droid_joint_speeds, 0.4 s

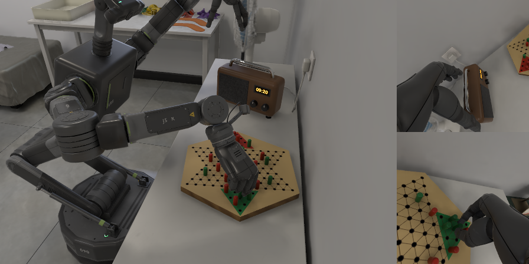R joints 127 47 -104 85 68 -79 72, 673 -328 53, 0 0 -100, 84 -54 0, 1, tips 16 36 124, 17 58 125, 7 45 63, -10 43 56, -22 42 51. L joints 154 33 -85 87 98 -100 55, 512 137 330, 0 0 -100, -100 0 0, 96, tips 15 12 123, 21 -106 124, 4 -106 125, -13 -107 122, -28 -104 102. Torso joints 105. Base. Camera 734 -895 625, -24 78 -57, 96 29 0

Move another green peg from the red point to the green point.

[-0.03, 0.01, -0.01, 0.02, -0.02, 0.02, 0.03, 1.00, -0.003, -0.027, 0.008, 0.000, 0.024, 0.009, 0.000, 0.000, 0.000, 0.000, 0.000, 0.000, 0.000, 0.000, 0.000, 0.00, 0.00, 0.00, 0.00, 0.00, 0.00, 0.00, 0.00, 0.000, 0.000, 0.000, 0.000, 0.000, 0.000, 0.000, 0.000, 0.000, 0.000, 0.000, 0.000, 0.000, 0.000, 0.000, 0.000, 0.000, 0.000, 0.000]
